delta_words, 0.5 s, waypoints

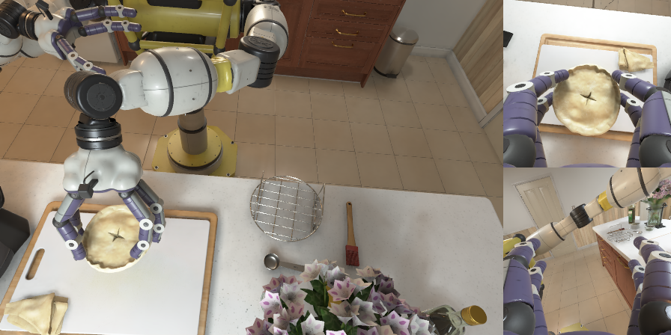R -362 600 835, 97 7 -21, -22 24 -95, 202, tips 29 -117 235, 29 116 235, -29 116 235, -29 -116 235. L -260 710 263, 3 83 -56, -100 0 -6, 94, tips 29 67 236, 29 -53 235, -29 -85 235, -29 85 235. Camera 866, 7 82 57, 100 -8 0

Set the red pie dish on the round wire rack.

R away 1 L right 28 up 15 away 12 ccw 2 open 14t500507500i500490501m500523500r500478500
